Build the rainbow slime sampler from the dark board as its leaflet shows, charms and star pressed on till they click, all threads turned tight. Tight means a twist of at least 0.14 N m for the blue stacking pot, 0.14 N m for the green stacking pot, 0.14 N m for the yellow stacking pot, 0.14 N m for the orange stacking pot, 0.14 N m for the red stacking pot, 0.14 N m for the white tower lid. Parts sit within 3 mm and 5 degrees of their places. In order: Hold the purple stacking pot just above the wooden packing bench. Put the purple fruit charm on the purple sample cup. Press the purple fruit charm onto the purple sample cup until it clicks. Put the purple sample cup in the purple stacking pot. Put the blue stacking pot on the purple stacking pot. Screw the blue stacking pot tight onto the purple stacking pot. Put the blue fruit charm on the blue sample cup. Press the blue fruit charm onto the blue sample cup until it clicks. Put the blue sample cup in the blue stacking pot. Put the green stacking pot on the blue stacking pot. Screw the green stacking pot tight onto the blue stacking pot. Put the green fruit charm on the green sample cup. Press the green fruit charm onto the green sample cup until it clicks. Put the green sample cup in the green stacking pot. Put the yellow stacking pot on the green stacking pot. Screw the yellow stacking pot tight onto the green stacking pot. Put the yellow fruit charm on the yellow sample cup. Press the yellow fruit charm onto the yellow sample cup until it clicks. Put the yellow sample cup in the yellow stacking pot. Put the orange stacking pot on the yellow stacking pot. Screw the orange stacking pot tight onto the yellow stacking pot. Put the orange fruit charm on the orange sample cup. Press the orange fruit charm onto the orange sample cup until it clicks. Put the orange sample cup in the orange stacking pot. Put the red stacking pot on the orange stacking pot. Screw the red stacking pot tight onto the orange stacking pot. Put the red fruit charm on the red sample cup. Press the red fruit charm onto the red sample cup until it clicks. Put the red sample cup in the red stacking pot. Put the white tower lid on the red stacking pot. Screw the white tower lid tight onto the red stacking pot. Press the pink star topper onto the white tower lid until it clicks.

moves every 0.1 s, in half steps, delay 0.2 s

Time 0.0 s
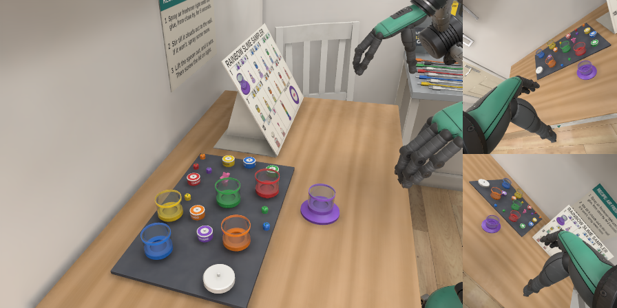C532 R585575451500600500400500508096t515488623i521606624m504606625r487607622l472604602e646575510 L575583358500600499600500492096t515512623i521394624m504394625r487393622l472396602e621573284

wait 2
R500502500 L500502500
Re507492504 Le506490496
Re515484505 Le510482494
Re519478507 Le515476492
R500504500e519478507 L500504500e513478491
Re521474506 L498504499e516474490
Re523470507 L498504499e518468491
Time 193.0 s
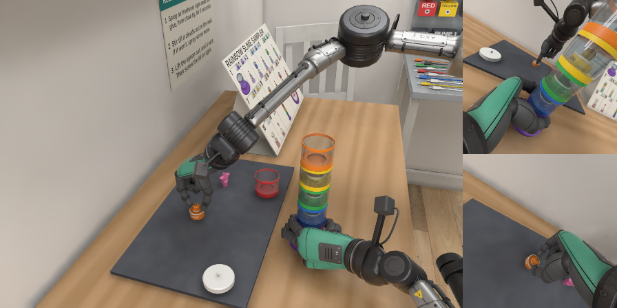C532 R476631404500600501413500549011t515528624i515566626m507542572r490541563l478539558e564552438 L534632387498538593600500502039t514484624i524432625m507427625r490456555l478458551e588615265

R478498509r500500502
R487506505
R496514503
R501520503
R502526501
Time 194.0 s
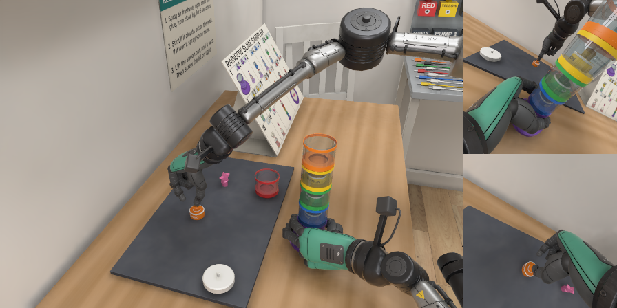C532 R472629405499600500413499549010t513529623i515565626m507543574r490541566l478539560e563554436 L535632387498537593600500502039t515484624i524432625m506427625r490456555l478458551e588615265

Rt504500502
hold
R501530507t505500501
R501506507
R502490505t505500501
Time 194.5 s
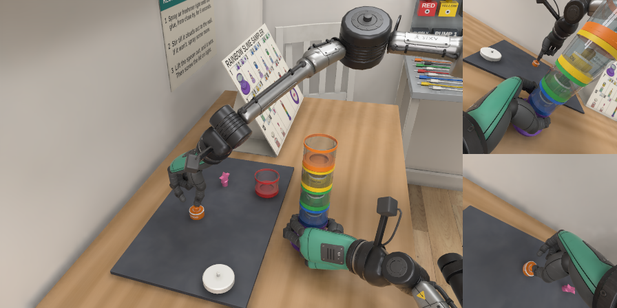C532 R472629405500600499413500549010t513529624i515565626m507543574r490541566l478539560e563553435 L535632387498537593600500502039t515484624i524432625m506427625r490456555l478458551e588616265

R503484499
R513484493t501500500
R522492487t498500499
R521500488t497500499
R510506494
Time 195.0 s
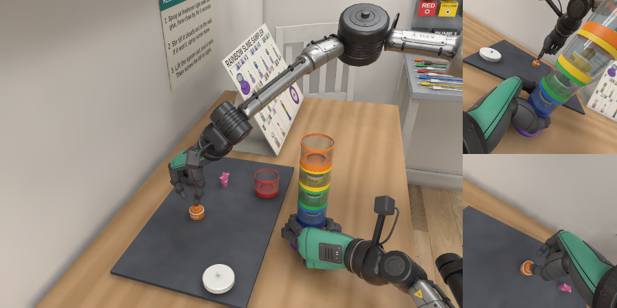C532 R473627405500600501413500549010t518529625i515565626m507543574r490541566l478539560e564551437 L534632387498537593600500502039t515484624i524432625m506427625r490456555l478458551e588616265

R501514498
R500524500
R500524500
hold
hold
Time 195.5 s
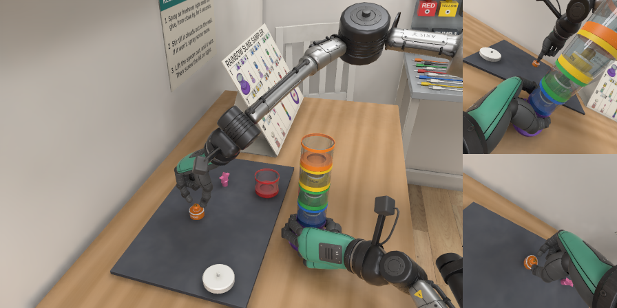C532 R476629403500600501413499549010t515529624i515565626m507543574r490541566l478539560e564552438 L534632387498537593600500502039t515484624i524432625m506427625r490456555l478458551e588616265

hold
R500502500t500505500i501494500
R497504501
Rt500505500i501494500
Ri500498500
Rt500504498i500495498r500500499l501500499
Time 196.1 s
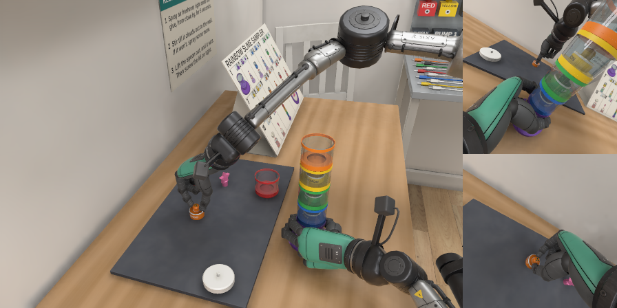C532 R476631403500600501413500549005t515532624i516561626m507543574r490541566l478539560e564553438 L534632387498537593600500502039t515484624i524432625m506427625r490456555l478458551e588616265

Rt501506498i501493497m500500497r500500497l501500497
Rt500507498i501492498
Rm500500497r500500497l500500497
Rm500500497r499500497
Rt501506499m500500497l500501498
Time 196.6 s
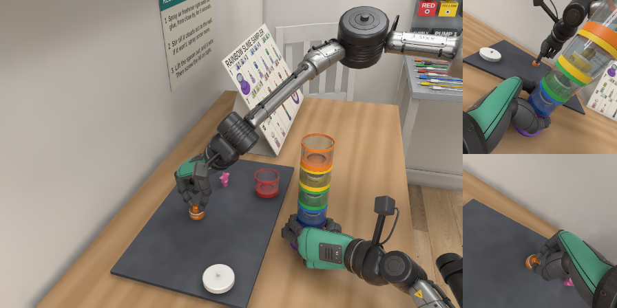C532 R476631403500600501413500549003t515533624i516559626m507543571r491541563l479539557e564553438 L534632387498537593600500502039t515484624i524432625m506427625r490456555l478458551e588616265

Rm500500497r500501498l500501498
hold
R503498499
R503480499498500499500
R508456497e510472512
R528432489497494501500e519454525
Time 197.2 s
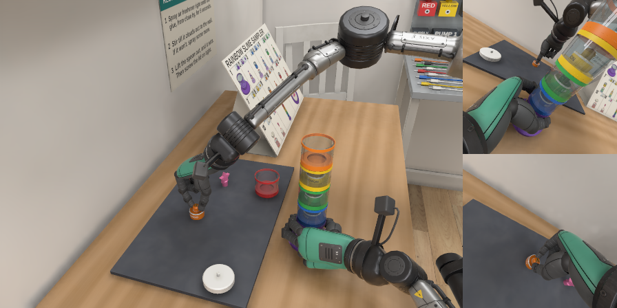C532 R476631403500600501413500549003t515533625i516559626m507544567r490541560l479540554e564553438 L534632387498538593600500502039t515484624i524432625m506427625r490456555l478458551e588616265

R548420484500488500500
R563414480500486500500
R569416478501486498500
R570416477501486498500e540456536
R570416477499484497500e539458530
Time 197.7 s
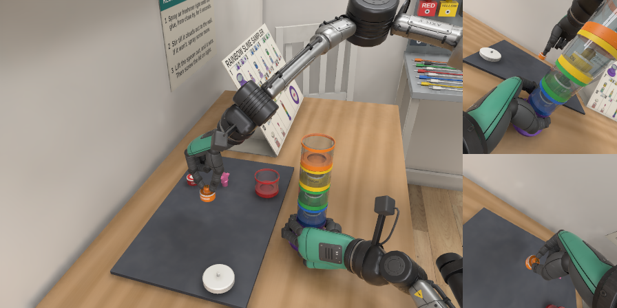C532 R484614401499600500410499543003t515533625i516558626m507544567r490541560l479540554e570543445 L534632387498538593600500502039t515484624i524432625m506427625r490456555l478458551e588615265

R570416477499484497500e541460529
R569416478501484498500e540466527
R570414477500486500500e539468524
R570416477499486497500e539470521
R570418477499484497500e536474518
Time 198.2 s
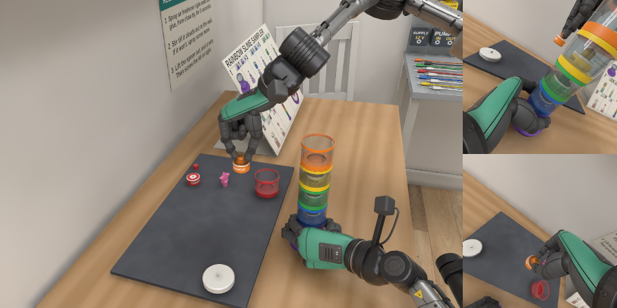C532 R501595395499600500405500532003t515533625i516558626m507544567r490541560l479540554e581533454 L534632387498538593600500502039t515484624i524432625m506427625r490456555l478458551e588616265

R572426476501484498500e535476515
R582446474501482498500e536482518
R588470470501480498500e533490519
R572486476501484498500
R548496484499488497500
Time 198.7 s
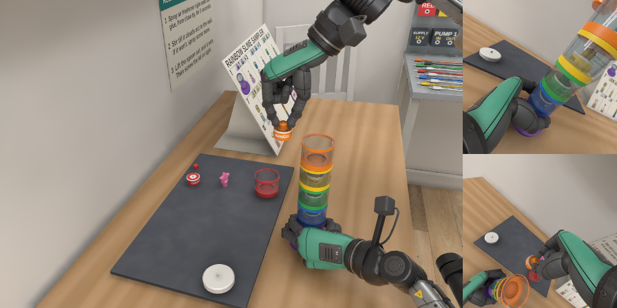C532 R522573389499600500401499517003t515533625i516558626m507544567r490541560l479540554e590526459 L534632387498538593600500502039t515484624i524432625m506427625r490456555l478458551e588615265

R528500489
R514500494
R505498498
hold
Lt500465490
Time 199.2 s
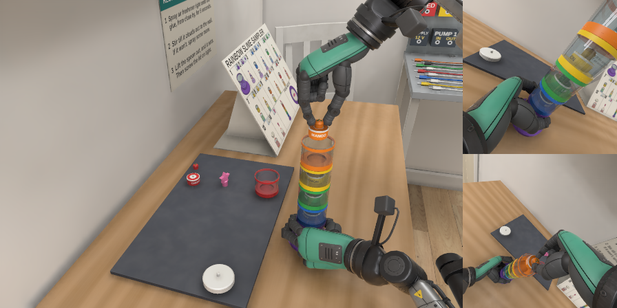C532 R534571385500600500400500508003t515533625i516558626m507544567r490541560l479540554e594526462 L534632387498538593600500502039t515484624i524432625m506427625r490456555l478458551e588616265

hold
R500504500
R501520498
R503540499502498501500
R501546498
R500542500t501508498i501495498m500501499r500500499
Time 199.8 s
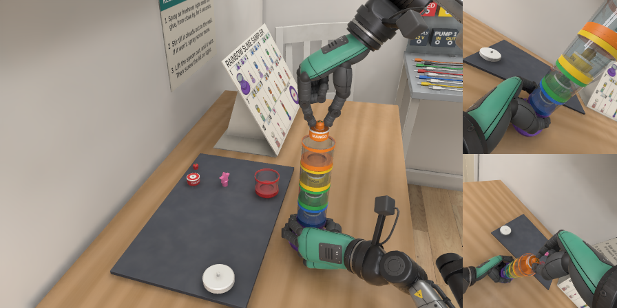C532 R534572385500600500400500508003t515533625i516558626m507544567r490541560l479540554e594526462 L534632387498538593600500502039t515484624i524432625m506427625r490456555l478458551e588616265

R500532500e497504501
R500522500
R500510500
hold
hold
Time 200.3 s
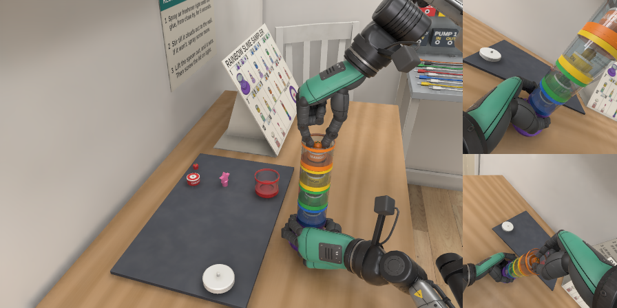C532 R534583385500600500400500507003t515534625i516559626m507545566r490541559l479540554e593529462 L534632387498538593600500502039t515484624i524432625m506427625r490456555l478458551e588615265

Rt500503499i500497499
Rt500501500i500501500
Rt500499500
Rt500498500i500502500
Rt500497500i500503500
Rt500496500i499504500
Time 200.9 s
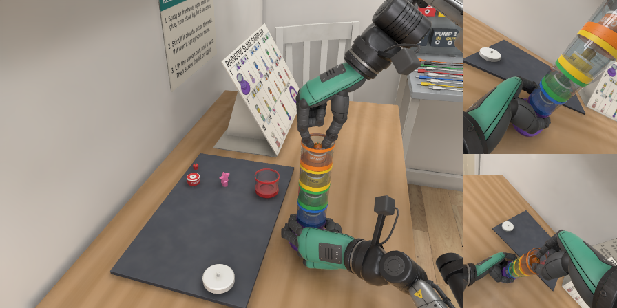C532 R534583385500600500400500507004t515533625i516559626m507545566r490541559l479540554e593529462 L534632387498538593600500502039t515484624i524432625m506427625r490456555l478458551e588615265

Rt500495500i499506500
R501502498
Rt499494500i499507501
Rt499494501i499508502
Rt499493501i499508502
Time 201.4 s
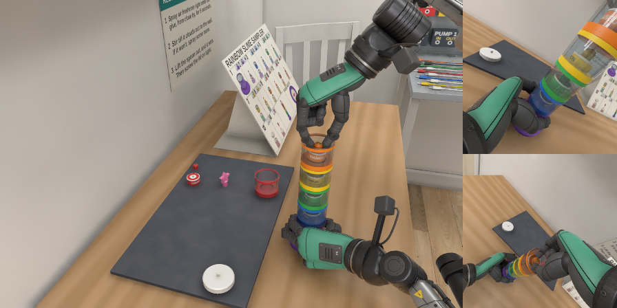C532 R534583385500600500400500507004t516532624i516559624m507545566r490541559l479540554e593529462 L534632387498538593600500502039t515484624i524432625m506427625r490456555l478458551e588615265

Rt499492502i499509502
R500492500t499491502i499509502
R500472500i499510502
R500454500t499491502
R500448500t500492501
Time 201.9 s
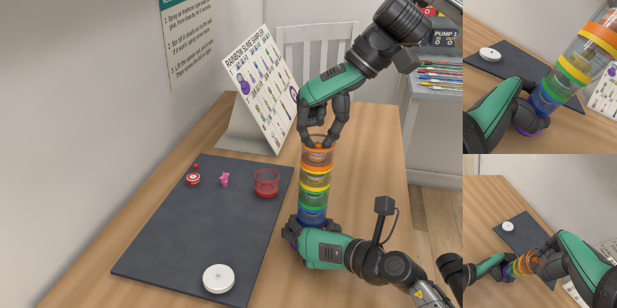C532 R534583385500600500400500507005t516532624i516561625m507545566r490541559l479540554e593529462 L534632387498538593600500502039t515484624i524432625m506427625r490456555l478458551e588615265

R500460500t500502499i500497499m500500502r500500502l500500502
R500480500t500506499i500494499m500501503r500499504l500499503
Rt500506499m499501504r500499505l501498503
Rm499500502r500499504l501499503
Rm500500502
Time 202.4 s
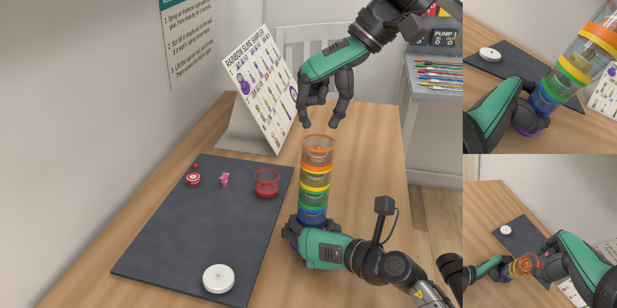C532 R534573385500600500400500507014t515526625i515566626m507545568r490541561l478540556e594526462 L534632387498538593600500502039t515484624i524432625m506427625r490456555l478458551e588615265

R495502511t500494500i500506500m500500502r500500502
R486508529500496500500t500488500i500511500m500500502l500500501
R477514551498490499500t500484500i500515500e529528532
R469518567498486499500t500483500i500517500m500499501
R468530569500486500500t500487500i500513500
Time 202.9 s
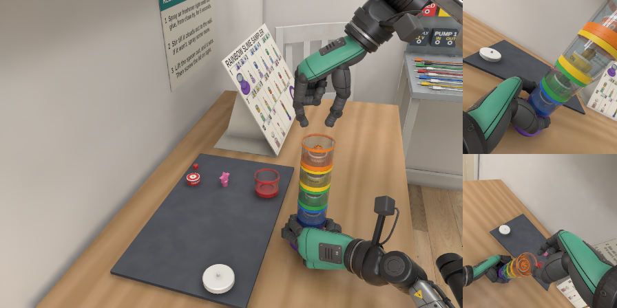C532 R533573387500600501400500506019t515524624i515570626m506545572r491540566l479539559e595528464 L534632387498538593600500502039t515484624i524432625m506427625r490456555l478458551e588615265

R473552558500488500500m500499502
R475574550500490500500
R474594552499490502500
R472604556499490502500e522546520
R473606558500488500500e521540517
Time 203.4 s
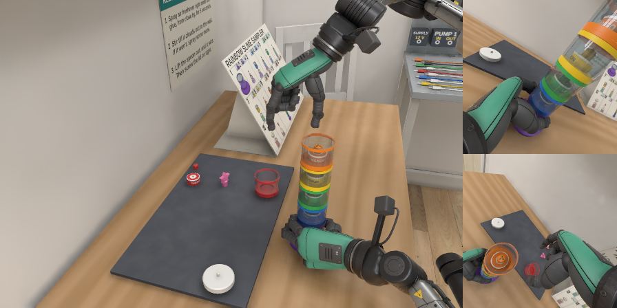C532 R526582402501600500400501496044t515506625i515588626m506544574r491540566l479539559e603539473 L534632387498538593600500502039t515484624i524432625m506427625r490456555l478458551e588615265

R473602558502488501500e515536514
R474600556499490502500e510534507
R479586547499492502500
R486566533499494502500 Lt502465490i497517494
R491538518
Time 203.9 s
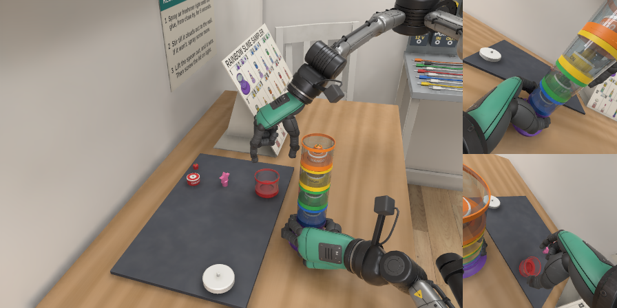C532 R518612418501600500401500485045t515505624i515588626m506544574r491540566l479539559e607550477 L534632387498538593600500502039t515484624i524432625m506427625r490456555l478458551e588615265

R496516507
hold
hold
hold
R500516500
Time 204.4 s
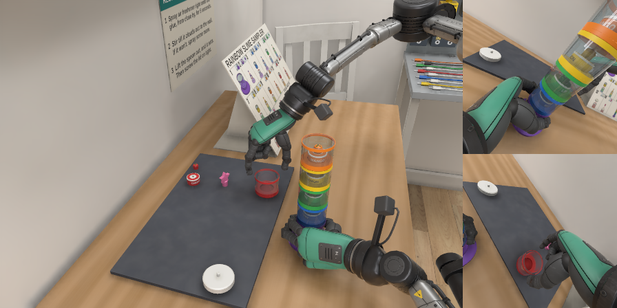C532 R516621423500600500402500482045t515505624i515588626m506544574r491540566l479539559e607553477 L534632387498538593600500502039t515484624i523432625m506427625r490456555l478458551e588615265

R498532499503498499500
R500536500
R500528500
R501516498
hold
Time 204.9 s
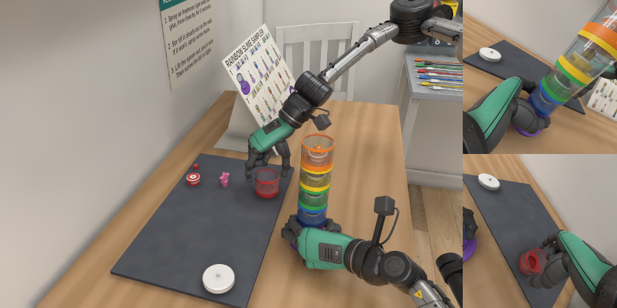C532 R516627423500600501402501481045t515505624i515588626m506544574r491540566l479539559e605554476 L534632387498538593600500502039t515484624i523432625m506427625r490456555l478458551e588615265

R500500500
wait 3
Rt500505500i500497500
hold
hold
Rt500504500i500497500
hold
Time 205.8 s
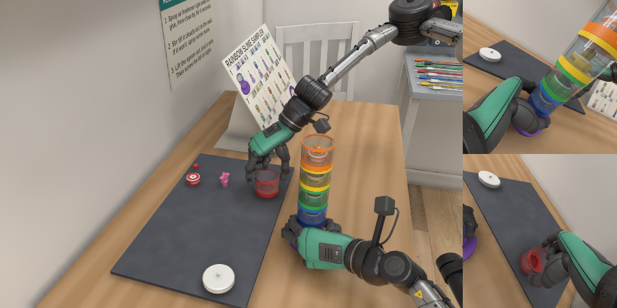C532 R516629423500600501402500481041t515509624i515586626m506544574r491540566l479539559e605555476 L534632387498538593600500502039t515484624i523432625m506427625r490456555l478458551e588615265

Rt500503500i500497500
Rt500503500i500497500
Rt500503500i500496500
Rt500499500i500496500
Rt500503500
Rt501511499i501490499m500500497r499500498l500501498
Rt501519497i501484497r500500497l501500497
Rt501519497i501483497m500500497r500500497l501500497
Rt502521496i502481496m500500497r500500497l501500497
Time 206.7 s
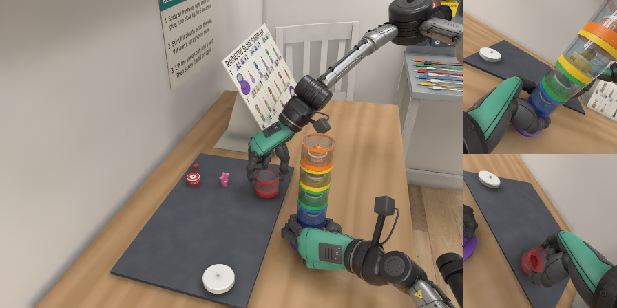C532 R516629423500600501402500481034t515513625i515580626m506544574r490540566l479539559e605555476 L534632387498538593600500502039t515484624i523432625m506427625r490456555l478458551e588615265

Rt501520497m500500497r500500497
Rm500500497r500500497l500500498
Rm500500497r500500497l500500498
R501486498 Lt501465490
R502466496500498500500m500500497r500501497l500501498
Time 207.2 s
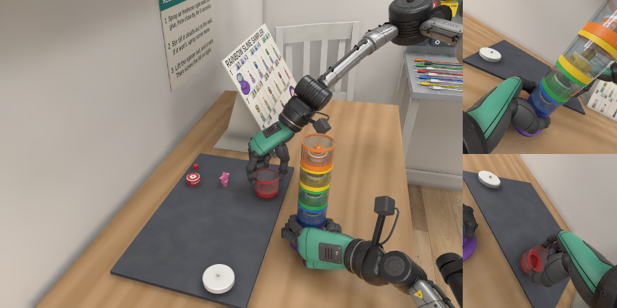C532 R516629423500600501402500481031t515515624i515579625m506544569r490540561l479539555e605555476 L534632387498538593600500502039t515484624i523432625m506427625r490456555l478458551e588615265

R506438487500482500500
R512414475500458500500
R519396462500438500500m500501498r499501499l500501499e514474503
R521388457500430500500
R520384454498428499500
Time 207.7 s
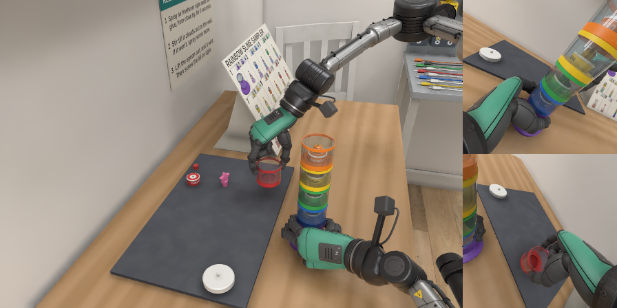C532 R517617420500600501405500468032t515515624i515579625m506544564r491541557l479540552e608553477 L534632387498538593600500502039t515484624i523432625m506427625r490456555l478458551e588615265

R520386454499426497500r500502499l500501500
R520386456499426497500
R521386457498428499500e461464476
R520398459498434499500e458464472
R518422464500444500500e459468471
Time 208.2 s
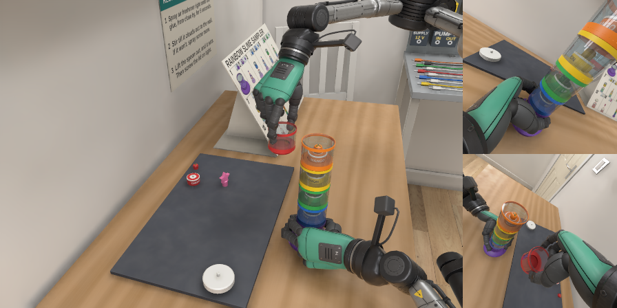C532 R522588409500600501443501418032t515515624i515579625m506545563r490543556l478542551e605546475 L534632387498538593600500502039t515484624i523432625m506427625r490456555l478458551e589615265

R515448465501446498500
R516468463501438498500
R521482457501428498500
R524488452501420498500e437488451
R523488449501416498500e436488444
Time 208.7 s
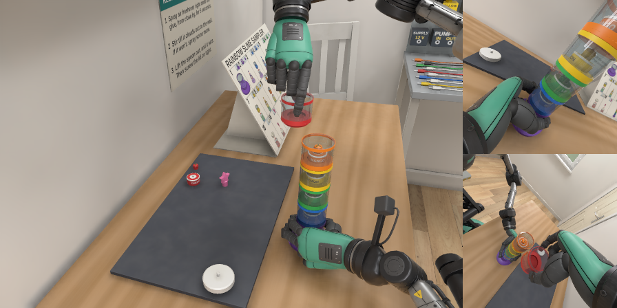C532 R527570399499600501495500400032t515515624i515579625m506545563r490543556l478542551e594539468 L534632387498538593600500502039t515484624i523432625m506427625r490456555l478458551e588616265

R523486449498416499500e437488438
R520490456498428499500e448492443
R514492467501448498500
R510492480501468498500
R507498490500484500500
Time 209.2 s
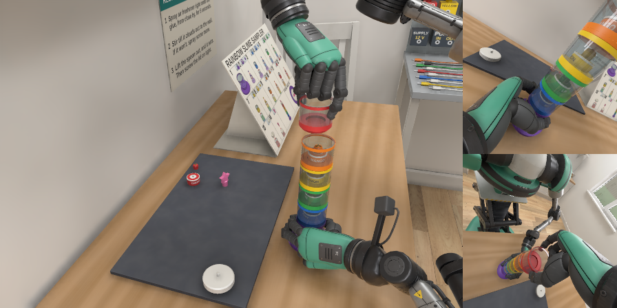C532 R533567387499600499558500418032t515515624i515579625m506545563r490543556l478542551e578536454 L534632387498537593600500502039t515484624i523432625m506427625r490456555l478458551e588616265

R504498497500494500500
hold
hold
R501500498
hold
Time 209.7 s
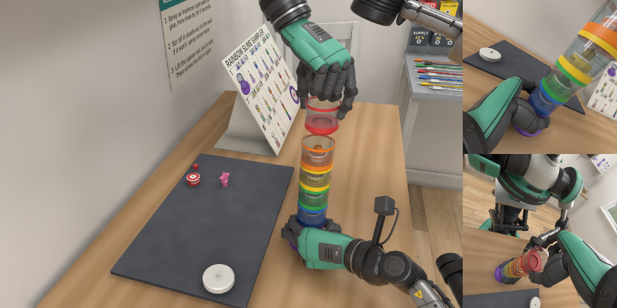C532 R534566384500600500574500433032t515515624i515579625m506545563r490543556l478542551e575536450 L534632387498538593600500502039t515484624i523432625m506427625r490456555l478458551e588615265

R500506500
R498518504
R497526505
R498526504
R499520502
R499518502
R500512500500514500500e510500512
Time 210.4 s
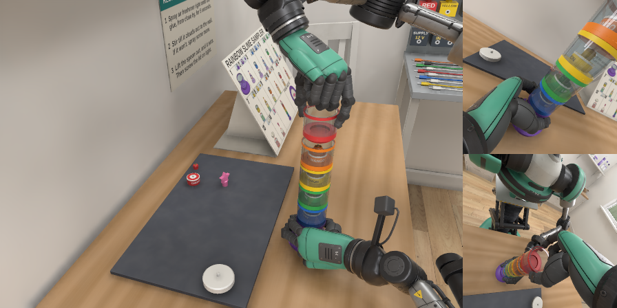C532 R534571384500600500574500432032t515515624i515579625m506545563r490543556l478542551e575538451 L534632387498538593600500502039t515484624i523432625m506427625r490456555l478458551e588615265

R500506500500542500500e526494529
R502504501500572500500 Lt500465490i499516495
R502504501500594500500
R500504500500606500500e573492561
R500504500499610502500
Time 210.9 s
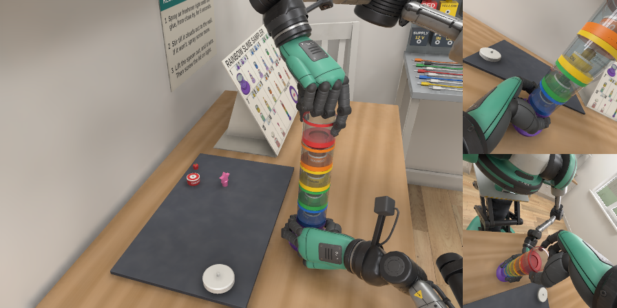C532 R534573384500600500559500419032t515515624i516579625m506545563r490543556l478542551e580538456 L534632387498537593600500502039t515484624i523432625m506427625r490456555l478458551e588615265

R501504498499610502500
R501504498497608501500e566482533
R500504500497608501500
R500504500499606502500t503521496i501482497
R499504497499606502500e520454487
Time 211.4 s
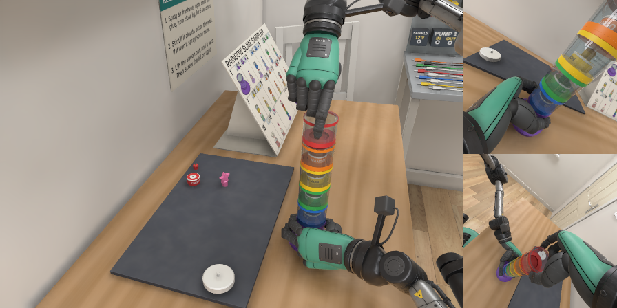C532 R534573385500600501460501408032t514515624i516579625m506545563r490543556l478542551e597535469 L534632387498538593600500502039t514484624i525432625m506427625r490456555l478458551e588615265

R499504497499608502500e497452474
R498504499499610502500
R497504501501610503500
R497504501502610501500e448450429
R498502499502610501500
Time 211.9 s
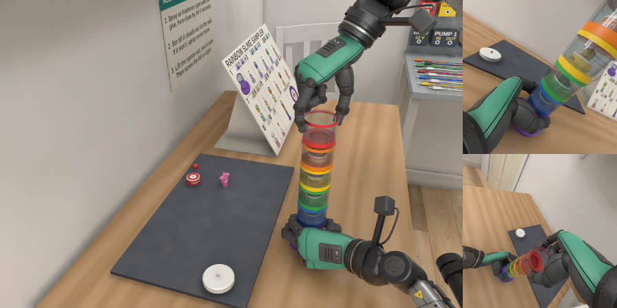C532 R534573384501600500402501480032t514515624i515579625m506545563r490543556l478542551e601524465 L534632387498538593600500502039t515484624i525432625m506427625r490456555l478458551e588615265

R498502499502610501500
R500502500502610501500e452456403
R500502500502610501500e463458399
R500502500502610501500
R498502499503602499500e467488419
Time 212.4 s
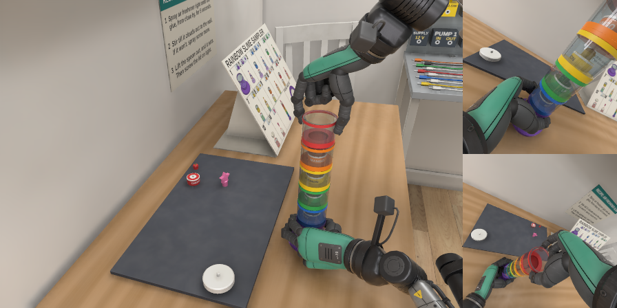C532 R534574384501600499422501563032t514515624i515579625m506545563r490543556l478542551e588512444 L534632387498538593600500502039t515484624i525432625m506427625r490456555l478458551e588615265

R497502501503588499500
R499502502502566501500e487494454
R502502501500534500500
hold
hold
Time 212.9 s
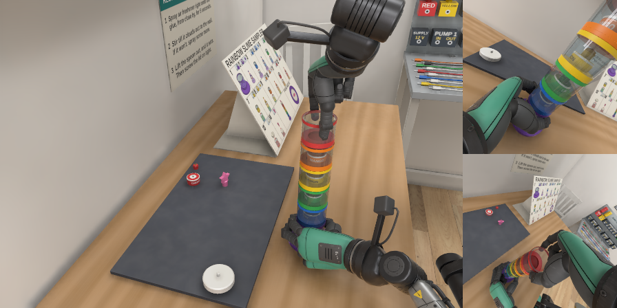C532 R534574384500600500503500600032t514515624i515579625m506545563r490543556l478542551e582508426 L534632387498538593600500502039t515484624i525432625m506427625r490456555l478458551e588615265

hold
Rt502511499i501490499
Rt500501500i500499500
Rt500499500i500501500
Rt500499500i500501500 Lt501465490
Rt500498500i500501500
Rt500498500i500502500
Rt501492500i500508500m500499504r500499502l500499501
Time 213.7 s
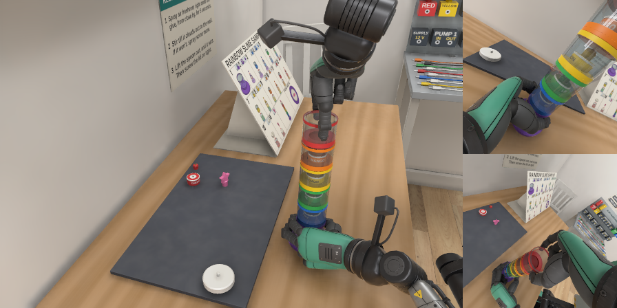C532 R534574384500600499507500600035t514513624i515581625m506545563r490543556l478542551e582508425 L534632387498538593600500502039t515484624i525432625m506427625r490456555l478458551e588615265

R500498500t501493500i500507500m500500506r500498506l501498505
Ri500504500m500500506r500499504l500499504
Rm500500506r500497504l501498504
Rm500499505r500498504l501498503
Rl501499503
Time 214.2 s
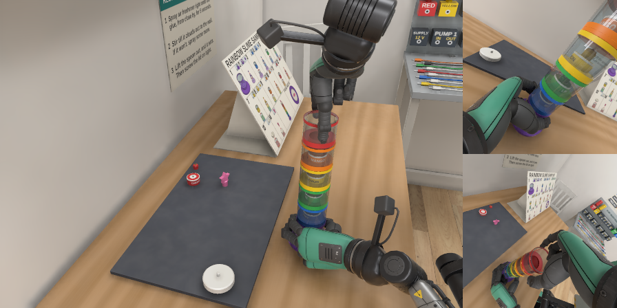C532 R534574384500600500507500600046t514506624i514589625m506544568r490541560l478540555e582508425 L534632387498538593600500502039t515484624i525432625m506427625r490456555l478458551e588615265

Rm500500502
Rr500501502
R500498500500488500500l500500501
R500498500500460500500
R500500500500432500500e522494538
R502500501500410500500
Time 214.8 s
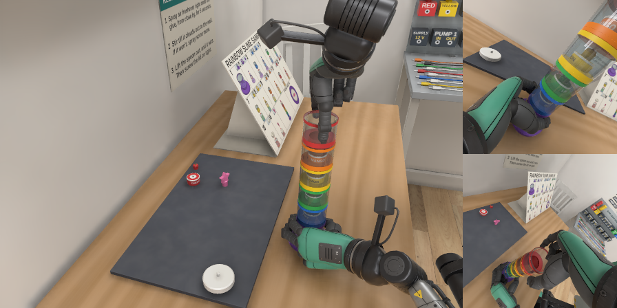C532 R534574384500600500504500600046t515505624i514589625m506544574r490540565l479539559e582508426 L534632387498538593600500502039t515484624i525432625m506427625r490456555l478458551e588615265

R502498501500396500500e537504574
R502500501500392500500
R501500498500392500500e531548600
R500502500500394500500 Lt502465490i497517494
R499500502500394500500
